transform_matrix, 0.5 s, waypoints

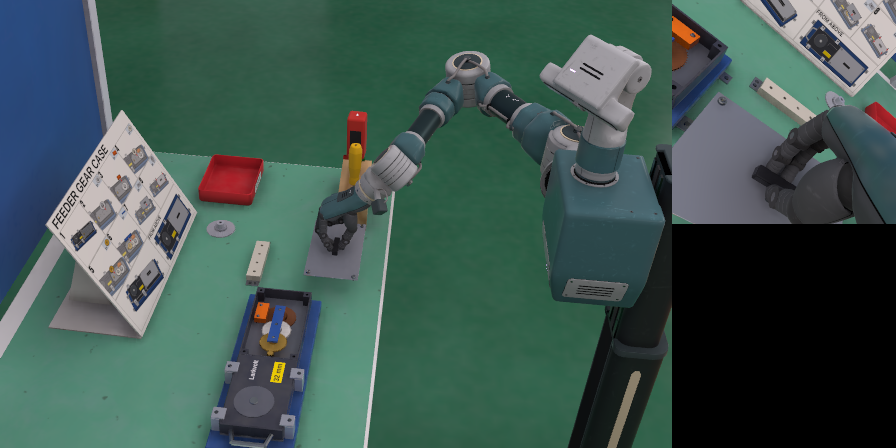R 506 -158 84, 2 0 -100, 100 -2 2, 7, tips 15 36 124, 24 57 126, 6 57 125, -10 42 56, -22 42 51. Base. Camera 386 1287 1236, 7 -79 -60, -99 -11 3
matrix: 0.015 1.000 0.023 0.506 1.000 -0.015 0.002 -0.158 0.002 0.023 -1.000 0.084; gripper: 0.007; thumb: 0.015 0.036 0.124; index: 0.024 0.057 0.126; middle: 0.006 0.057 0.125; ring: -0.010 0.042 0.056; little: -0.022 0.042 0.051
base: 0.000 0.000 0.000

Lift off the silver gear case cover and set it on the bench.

matrix: 0.015 1.000 0.022 0.495 1.000 -0.015 -0.001 -0.186 -0.001 0.022 -1.000 0.038; gripper: 0.000; thumb: 0.017 0.057 0.116; index: 0.022 0.046 0.121; middle: 0.006 0.046 0.120
